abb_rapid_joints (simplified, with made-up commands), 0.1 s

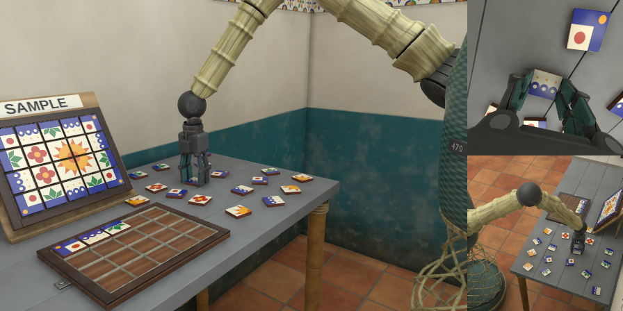R joints 133 22 -1 98 -25 -35 -52, 753 -419 22, 0 0 -100, -83 56 0, 53. Torso joints 620. Base. Camera 722 671 410, -8 -96 -28, -100 9 -1
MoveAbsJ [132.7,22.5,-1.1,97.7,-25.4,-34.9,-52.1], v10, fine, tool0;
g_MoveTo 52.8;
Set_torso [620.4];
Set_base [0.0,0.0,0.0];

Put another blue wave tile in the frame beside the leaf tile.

MoveAbsJ [132.8,22.5,-1.1,97.7,-25.4,-35.0,-52.1], v10, fine, tool0;
g_MoveTo 40.6;
